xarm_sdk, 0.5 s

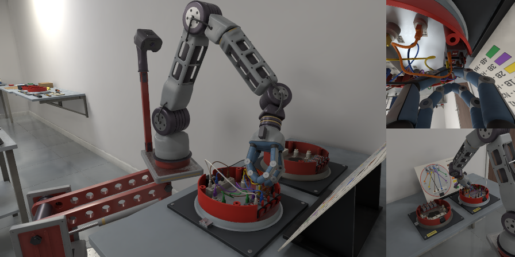R 405 -527 95, -47 -44 -77, 54 -83 14, 9, tips 19 -12 144, 18 13 145, -18 6 147, -18 -3 145. Base. Camera 22 -1037 414, 34 90 -27, 93 -36 -2
arm.set_servo_cartesian([405.2, -526.6, 94.8, 169.8, 38.9, 26.6])
arm.set_gripper_position(63)
arm.move_thumb(18.6, -12.1, 143.8)
arm.move_index(18.4, 13.2, 145.1)
arm.move_middle(-18.4, 5.7, 146.6)
arm.move_ring(-18.4, -2.6, 145.5)
base.move(0.0, 0.0, 0.0)

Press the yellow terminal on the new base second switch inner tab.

arm.set_servo_cartesian([414.2, -523.5, 132.0, 169.9, 39.0, 26.7])
arm.set_gripper_position(71)
arm.move_thumb(18.5, -14.1, 146.2)
arm.move_index(18.4, 12.9, 146.6)
arm.move_middle(-18.4, -47.3, 91.6)
arm.move_ring(-18.4, 47.0, 92.8)
